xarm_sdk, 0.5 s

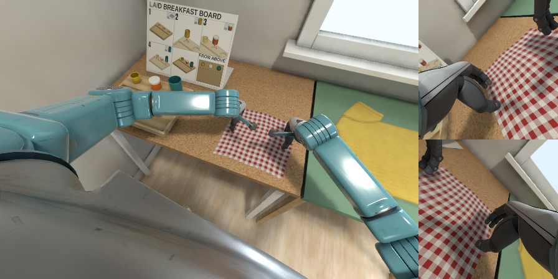R 548 -55 45, 1 0 -100, 100 7 1, 45, tips 15 17 124, 21 77 125, 4 77 125. L 534 137 45, 0 0 -100, -100 -7 0, 45, tips 15 -17 124, 21 -76 125, 4 -76 125. Base. Head 28 57. Camera 122 33 572, 48 25 -84, 47 -88 0
right.set_servo_cartesian([547.9, -55.1, 44.7, 179.6, -0.2, 93.9])
right.set_gripper_position(399)
right.move_thumb(15.3, 17.0, 124.1)
right.move_index(21.0, 77.0, 125.2)
right.move_middle(4.2, 77.1, 124.9)
left.set_servo_cartesian([534.0, 136.9, 45.2, -179.7, -0.2, -85.8])
left.set_gripper_position(394)
left.move_thumb(15.0, -16.9, 124.0)
left.move_index(21.2, -76.4, 125.2)
left.move_middle(4.3, -76.5, 125.0)
base.move(0.0, 0.0, 0.0)
head.move(28.0, 57.4)

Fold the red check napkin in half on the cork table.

right.set_servo_cartesian([547.4, -59.4, 30.5, 179.3, 0.2, 93.9])
right.set_gripper_position(398)
right.move_thumb(15.3, 16.8, 124.1)
right.move_middle(4.2, 77.2, 124.8)
left.set_servo_cartesian([534.0, 140.4, 30.6, -179.4, 0.0, -86.1])
left.set_gripper_position(392)
left.move_thumb(15.2, -16.7, 123.8)
left.move_index(21.2, -76.5, 125.2)
left.move_middle(4.2, -76.2, 124.9)
base.move(0.3, 0.0, 0.0)
